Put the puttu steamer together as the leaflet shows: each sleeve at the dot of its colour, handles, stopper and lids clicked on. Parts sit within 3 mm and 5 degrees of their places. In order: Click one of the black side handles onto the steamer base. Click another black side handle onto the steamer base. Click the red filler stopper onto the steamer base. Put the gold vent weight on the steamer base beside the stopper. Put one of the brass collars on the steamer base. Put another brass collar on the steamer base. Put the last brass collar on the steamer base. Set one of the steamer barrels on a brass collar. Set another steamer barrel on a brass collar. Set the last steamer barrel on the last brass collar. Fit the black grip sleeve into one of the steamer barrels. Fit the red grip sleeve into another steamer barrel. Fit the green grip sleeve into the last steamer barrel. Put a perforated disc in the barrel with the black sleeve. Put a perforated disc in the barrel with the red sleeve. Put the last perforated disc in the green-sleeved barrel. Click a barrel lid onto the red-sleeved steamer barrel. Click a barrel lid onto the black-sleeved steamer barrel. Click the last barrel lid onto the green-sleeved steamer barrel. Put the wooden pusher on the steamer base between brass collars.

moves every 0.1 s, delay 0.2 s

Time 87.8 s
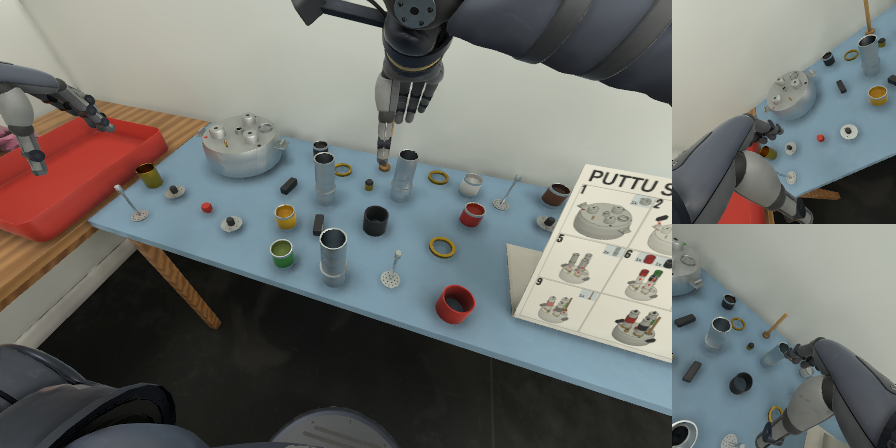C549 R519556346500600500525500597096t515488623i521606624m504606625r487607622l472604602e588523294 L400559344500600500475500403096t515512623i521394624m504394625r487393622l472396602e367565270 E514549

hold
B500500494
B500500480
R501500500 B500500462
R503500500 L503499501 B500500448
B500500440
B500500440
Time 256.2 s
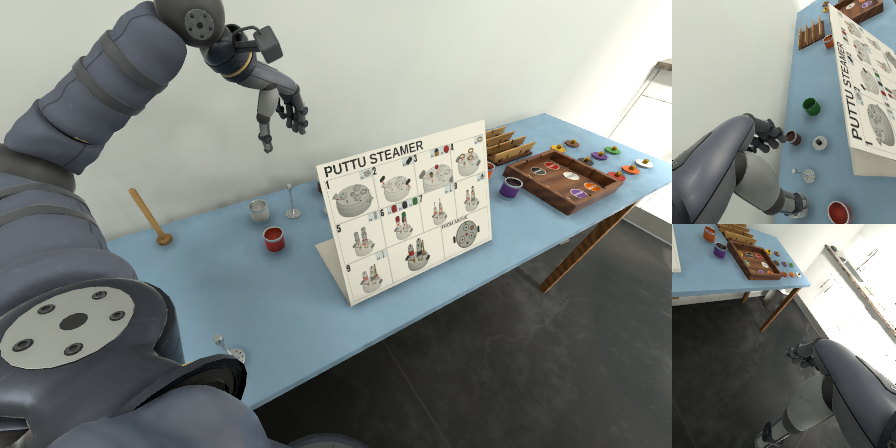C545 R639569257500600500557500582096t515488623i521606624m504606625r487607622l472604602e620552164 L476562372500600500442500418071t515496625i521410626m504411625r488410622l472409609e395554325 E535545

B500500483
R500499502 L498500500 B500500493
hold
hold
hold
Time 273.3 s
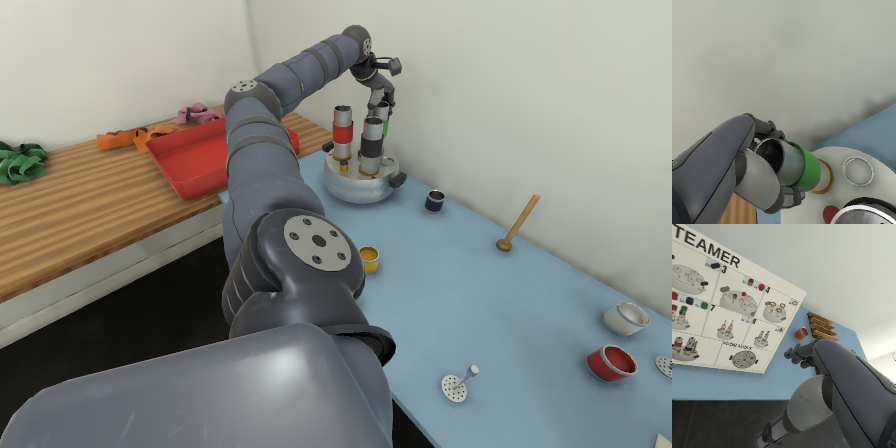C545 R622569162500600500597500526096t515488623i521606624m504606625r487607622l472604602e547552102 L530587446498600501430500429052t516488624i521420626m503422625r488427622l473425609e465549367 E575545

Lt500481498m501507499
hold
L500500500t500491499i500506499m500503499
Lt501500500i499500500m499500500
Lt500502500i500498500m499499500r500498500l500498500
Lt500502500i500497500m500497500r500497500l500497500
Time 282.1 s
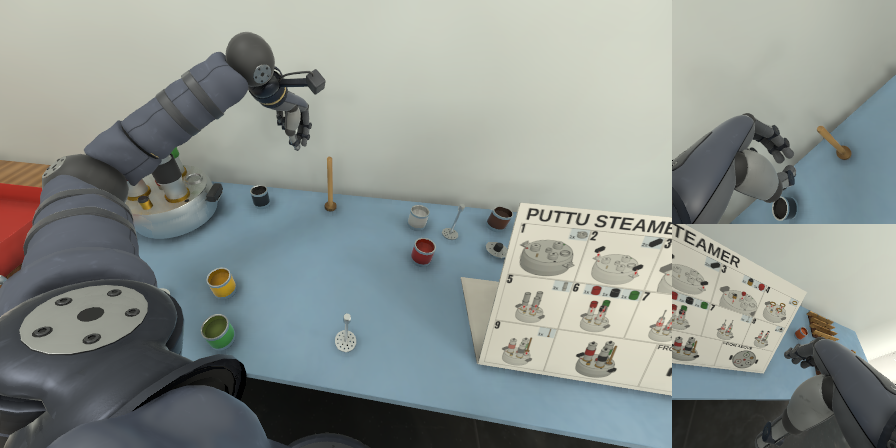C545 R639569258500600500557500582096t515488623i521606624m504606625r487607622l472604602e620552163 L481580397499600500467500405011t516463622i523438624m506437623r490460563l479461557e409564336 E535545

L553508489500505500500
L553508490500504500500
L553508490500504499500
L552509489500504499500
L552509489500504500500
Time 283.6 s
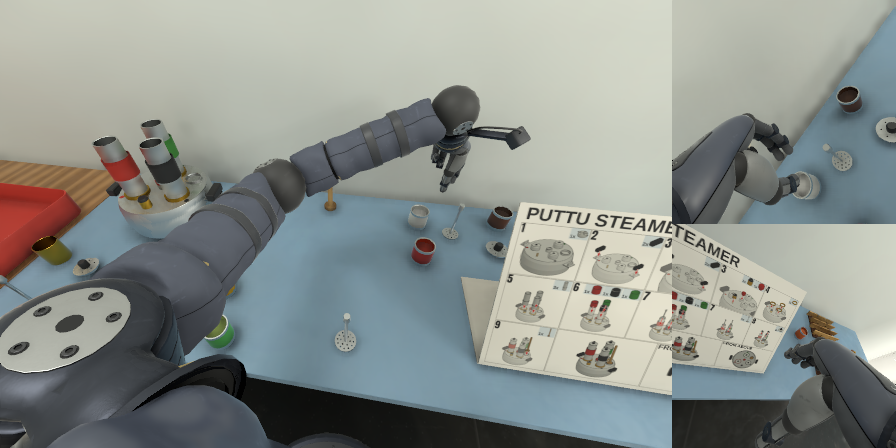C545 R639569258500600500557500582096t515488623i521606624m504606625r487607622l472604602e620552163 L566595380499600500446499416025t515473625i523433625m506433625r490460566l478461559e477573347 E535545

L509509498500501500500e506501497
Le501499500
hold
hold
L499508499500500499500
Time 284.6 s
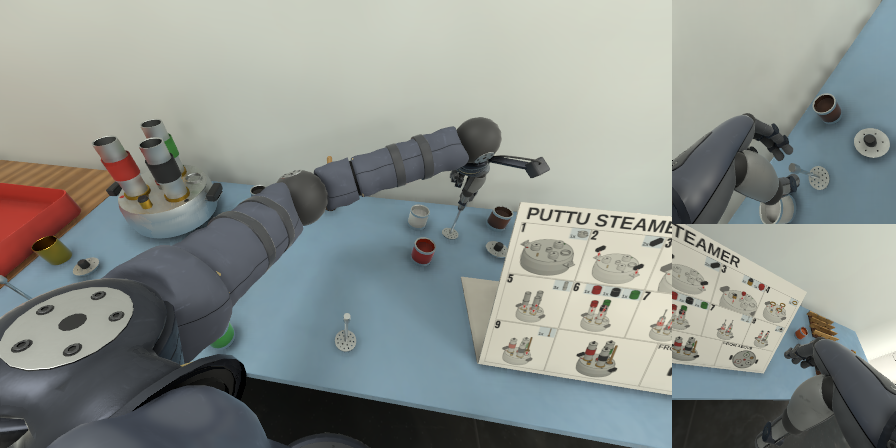C545 R639569257500600500557500582096t515488623i521606624m504606625r487607622l472604602e620552163 L576606377500600500444500417025t515473625i523433625m506433625r490460566l478461559e484576344 E535545

hold
hold
Lt500493500i500504500m500504500
hold
Li500504500m500505500
Lt500494500i500504500m500505500
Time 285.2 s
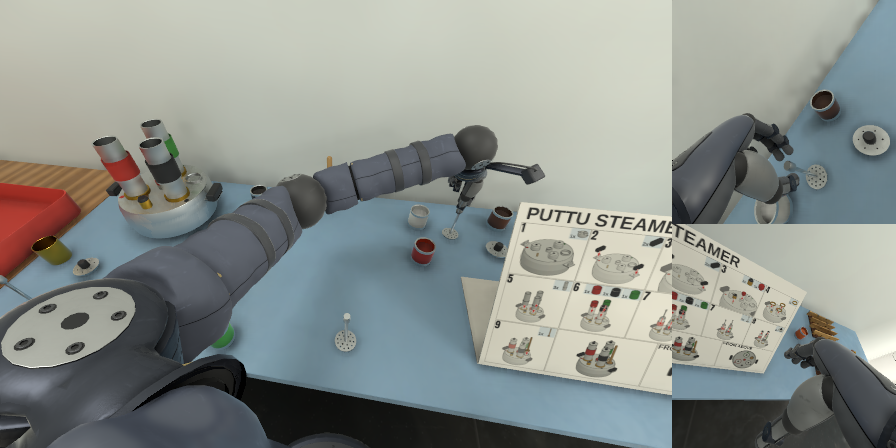C545 R639569258500600500557500582096t515488623i521606624m504606625r487607622l472604602e620552163 L576609378500600500444500417021t515470625i523435625m506435625r490460566l478461559e484578343 E535545

Lt500495500i500504500m500504500
Lt500495500i500504500m500505500
Lt500495499i500505500m500505500
Lt500499499i500505500m500502500
Lt500495498i500501499m500501499
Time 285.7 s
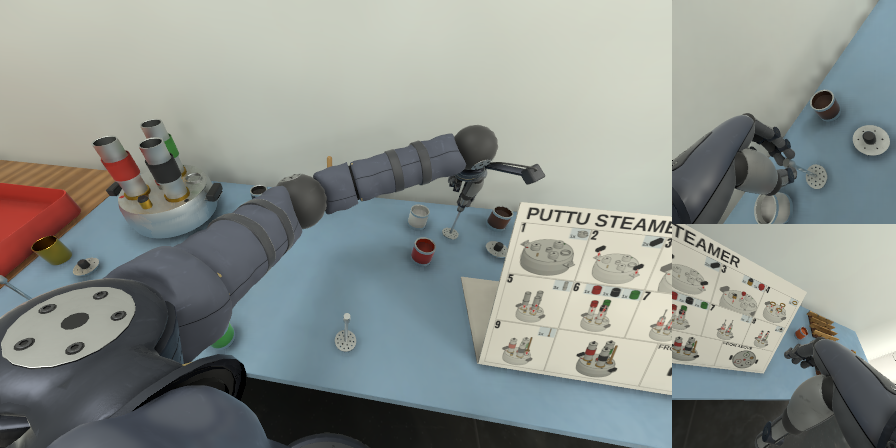C545 R639569258500600500557500582096t515488623i521606624m504606625r487607622l472604602e620552163 L576609378500600500444500417008t515463625i524440625m506441625r490460566l478461559e484578343 E535545

Lt501490497i499502498m500502498r500499498l501500498
Lt501489497i499501499r500500497
Lt501493498l501500497
L499493500i499504499r500500497
L498481500r500500497l500500498
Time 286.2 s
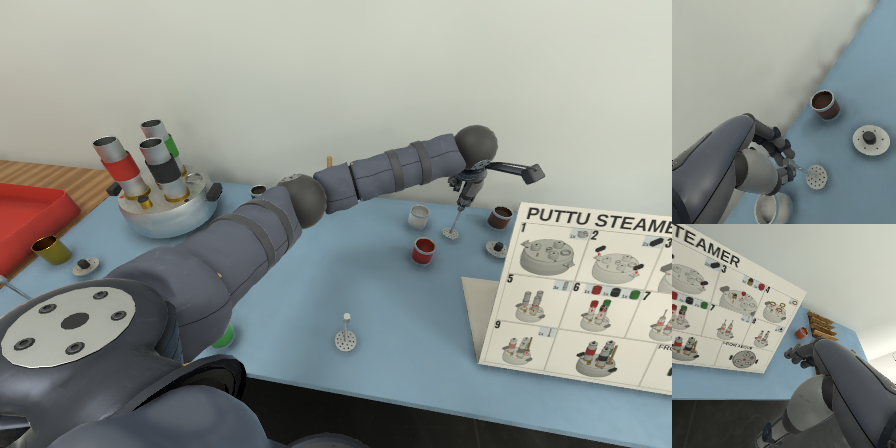C545 R639569257500600500557500582096t515488623i521606624m504606625r487607622l472604602e620552163 L576609378500600500444500417005t515461624i524440625m506442625r490460564l479461558e484578343 E535545

L492469501r500500497l500500498
L480462501
L468461503r500499498l500499498
L460464504m500503499e468485512
L454468504t501493498i499505499r500499498l500499498
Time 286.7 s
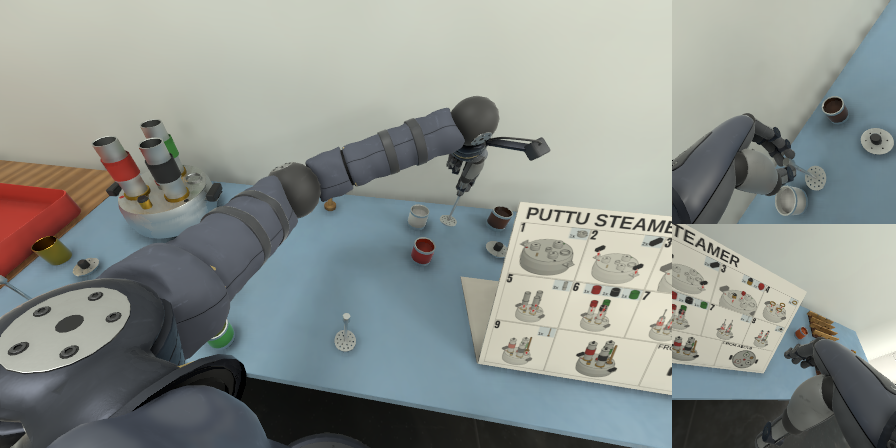C545 R639569258500600500557500582096t515488623i521606624m504606625r487607622l472604602e620552163 L570595378501600501444501417005t515461624i524440625m506442625r490460560l479461555e481573345 E535545

L452471503t501492497i499505498m500504498
L451473503r499499498l500499498
L450475504
L448477504l500499499
L448479504m500503499r500499499
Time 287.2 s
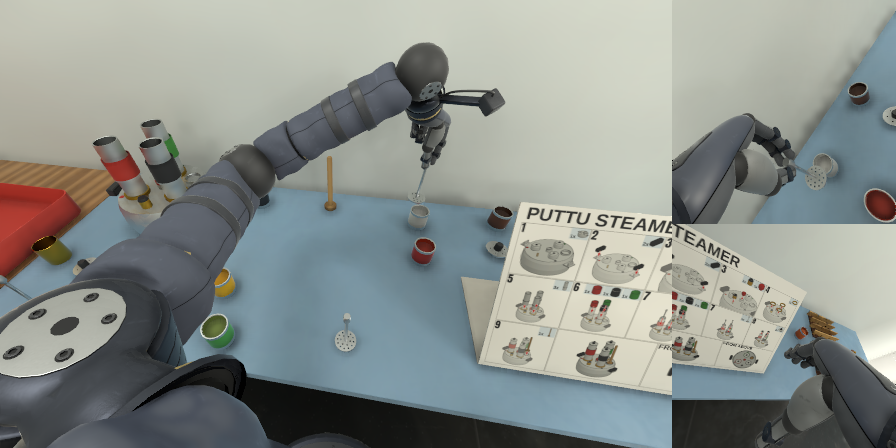C545 R639569257500600500557500582096t515488623i521606624m504606625r487607622l472604602e620552163 L546579380501600501444501417005t515462624i523441625m506443625r490459557l478459552e462568350 E535545

L447480504
L448480504
L447481504
L447482504
L447482504e458489487
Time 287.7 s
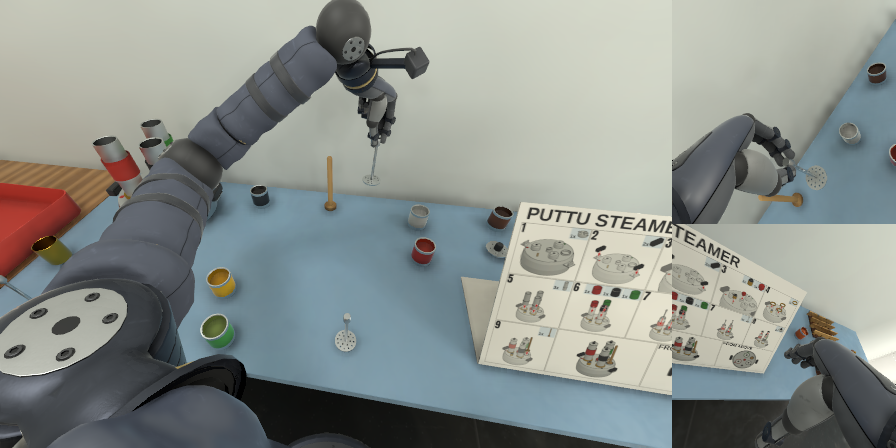C545 R639569257500600500557500582096t515488623i521606624m504606625r487607622l472604602e620552163 L518567382501600501444501417005t515461624i523441625m506442625r490458556l478458551e440565349 E535545

L447483504
L447483505
L447485504
L446485504
L446485505
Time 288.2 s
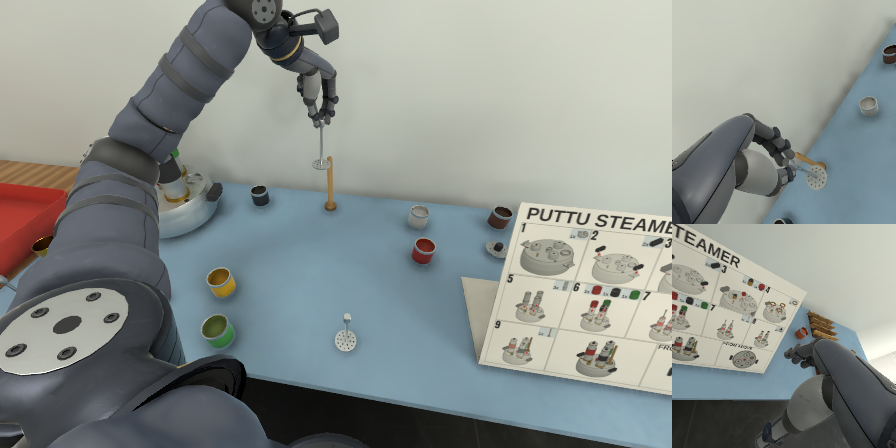C545 R639569258500600500557500582096t515488623i521606624m504606625r487607622l472604602e620552163 L489558384501600501443501417005t515461624i523441625m506442625r490458556l478458551e418560342 E535545

L446485505
L446486504
L446487504
L446487504499500501500
L446488504
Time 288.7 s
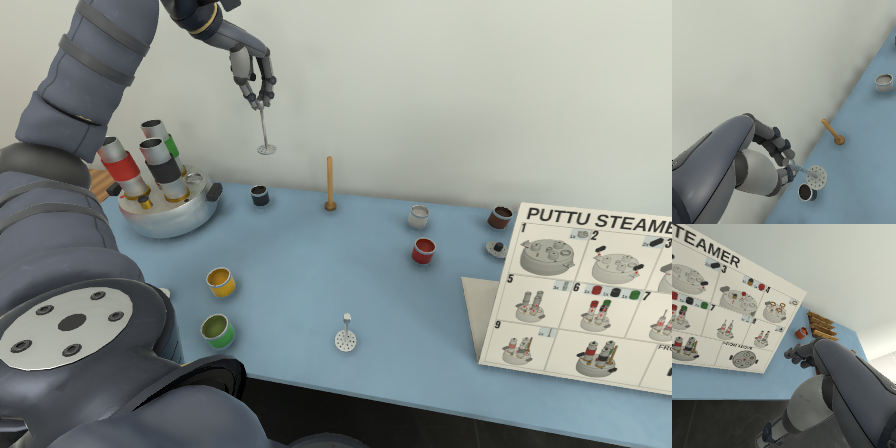C545 R639569257500600500557500582096t515488623i521606624m504606625r487607622l472604602e620552163 L460551387501600500443501417005t515461624i523441625m506442625r490458556l478458551e401555330 E535545

L446489504
L445490504
L445490504
L445491504
L446493505
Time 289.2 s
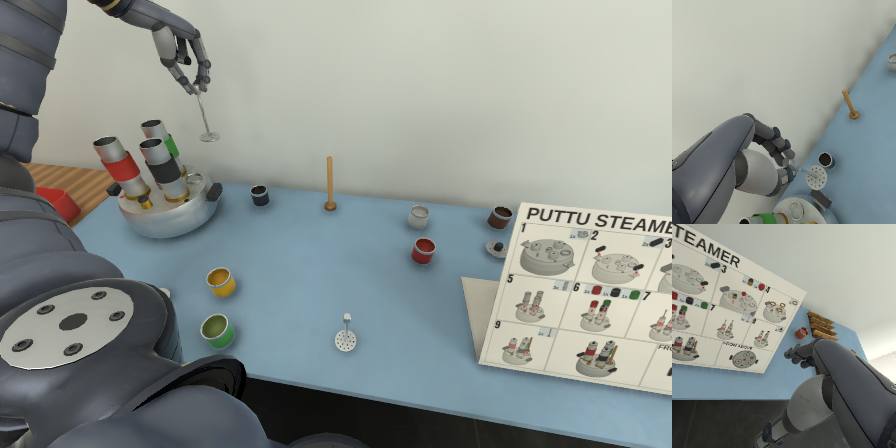C545 R639569258500600500557500582096t515488623i521606624m504606625r487607622l472604602e620552163 L430545389500600499443500418005t515461624i523441625m506442625r490458556l478458551e391551320 E535545

L446496504
L448500504
L459506503
L477514502
L491515501
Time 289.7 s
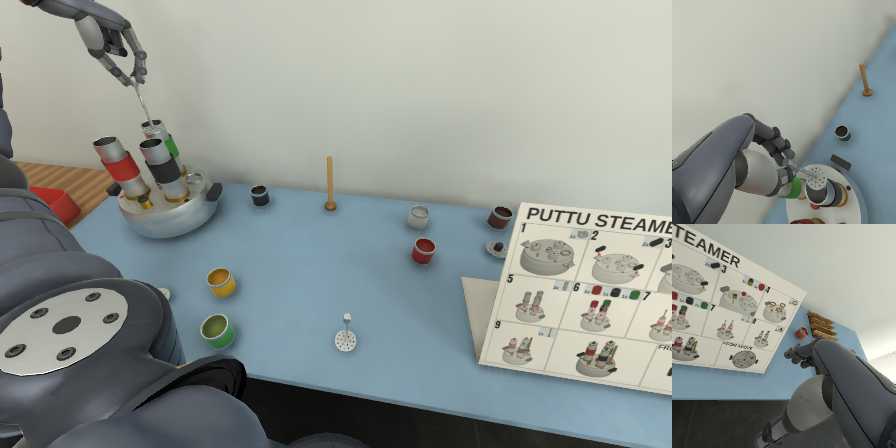C545 R639569258500600500557500582096t515488623i521606624m504606625r487607622l472604602e620552163 L402543391501600499443500418005t515461624i523441625m506442625r490458556l478458551e391550319 E535545

hold
hold
hold
hold
L499501499502500499500
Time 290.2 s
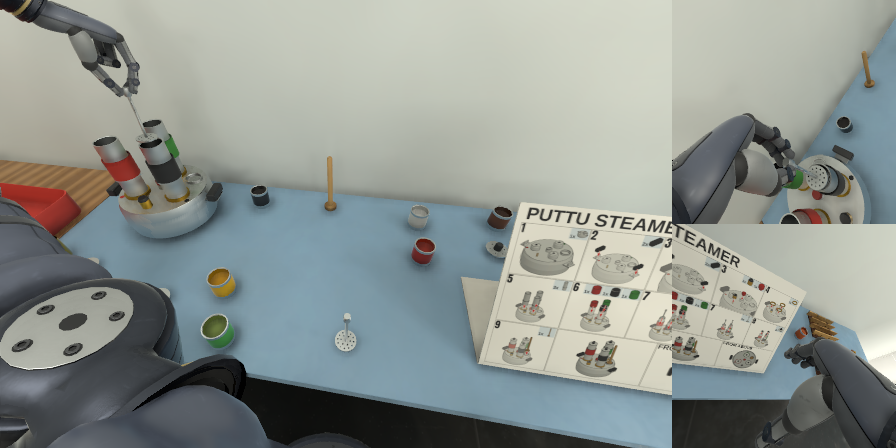C545 R639569258500600500557500582096t515488623i521606624m504606625r487607622l472604602e620552163 L398547391500600499443499418005t515461624i523441625m506442625r490458556l478458551e387548313 E535545

L498502497504500498500
L498504496504500496500
L499505497503500496500
L499506499
L500506500
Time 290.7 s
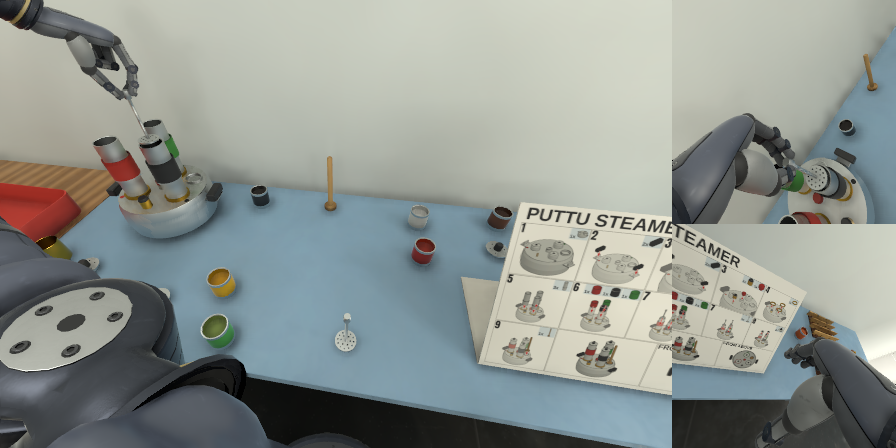C545 R639569258500600500557500582096t515488623i521606624m504606625r487607622l472604602e620552163 L397549391504600504443505418005t515461624i523441625m506442625r490458556l478458551e384547308 E535545

L500506500
L500504500501500500500
hold
hold
L500500500
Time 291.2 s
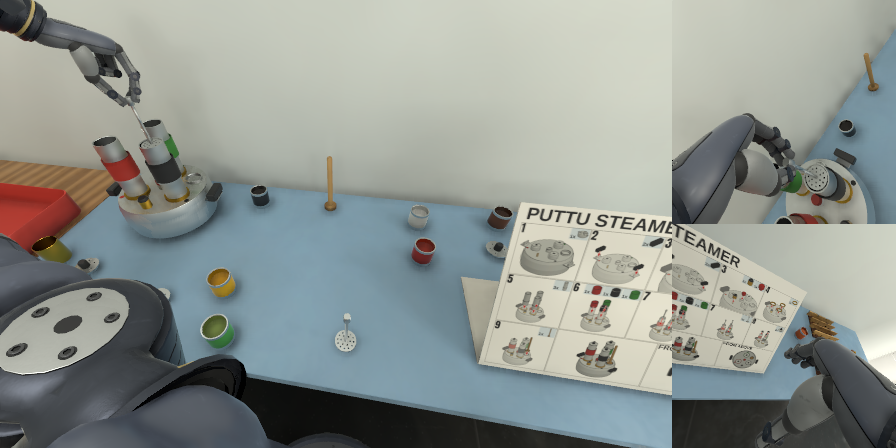C545 R639569258500600500557500582096t515488623i521606624m504606625r487607622l472604602e620552163 L397551391504600505444507418005t515461624i523441625m506442625r490458556l478458551e382546303 E535545

hold
L500505499
L500515499
L499525499499500499500
L499533499
L500535500t501493498m500504498r500499499
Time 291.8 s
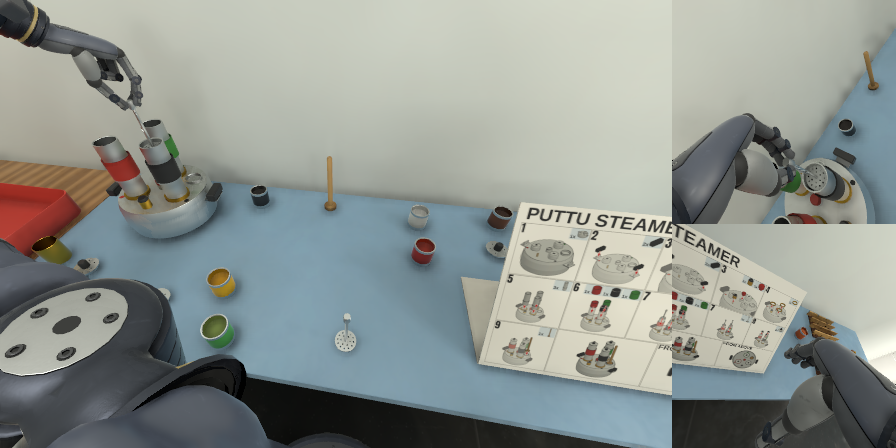C545 R639569258500600500557500582096t515488623i521606624m504606625r487607622l472604602e620552163 L397554390504600505444507418005t515461624i523441625m506442625r490458556l478458551e381546301 E535545

L500533500
L500527500
L500520500
L500512500
L500505499
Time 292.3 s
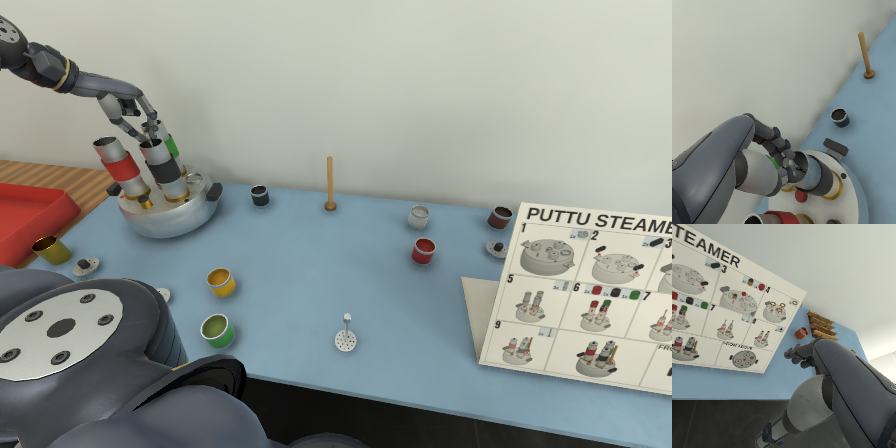C545 R639569257500600500557500582096t515488623i521606624m504606625r487607622l472604602e620552163 L397571390505600504444507418005t515462624i523441625m506443624r490457556l478458551e378547294 E535545

hold
hold
hold
Lt500496499i500503499m500502499
Lt500499500i500501500m500501500
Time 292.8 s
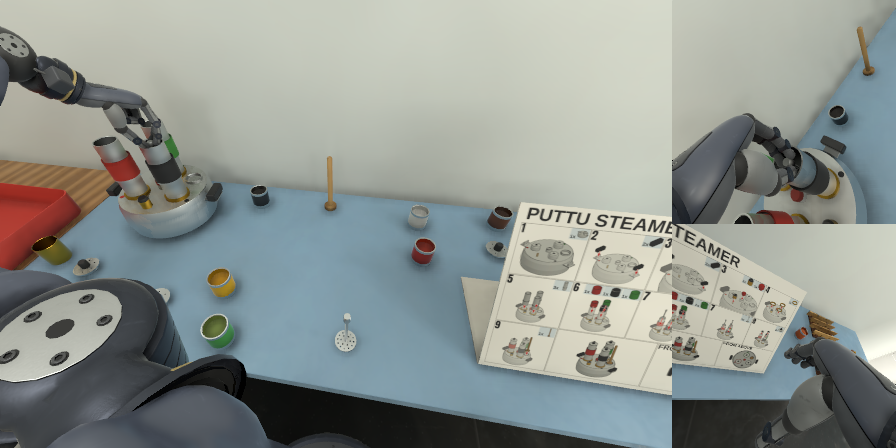C545 R639569258500600500557500582096t515488623i521606624m504606625r487607622l472604602e620552163 L397575390505600505444507418005t515462624i523441625m506443624r490457556l478458551e378547293 E535545

Lt500501500i500498500m500499500
Lt500502500m500498500
hold
L500500500
L500495500
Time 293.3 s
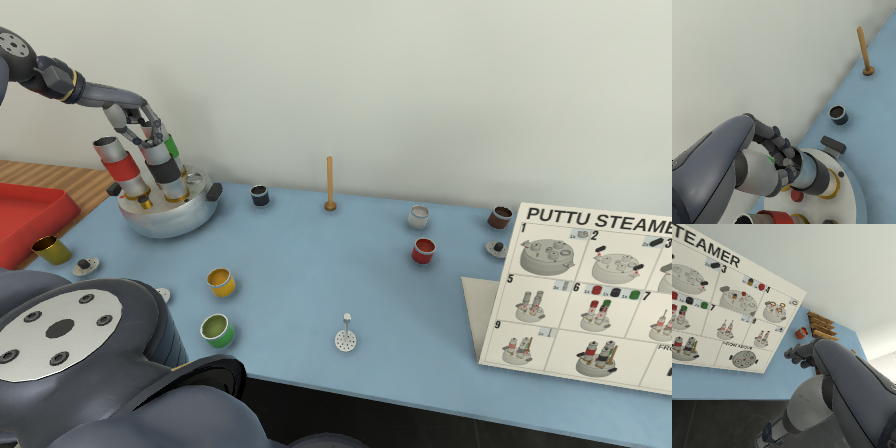C545 R639569257500600500557500582096t515488623i521606624m504606625r487607622l472604602e620552163 L397575390505600505444507418008t515463624i524439625m506441625r490457556l478458551e378547293 E535545

L500484500i500499500m500499500
L507478495500503500500
L520481484500510501500t500502500i500501500r500501502l500501501
L531489476500515501500r500502506l500501503
L536496472500518501500t500502500r500502504
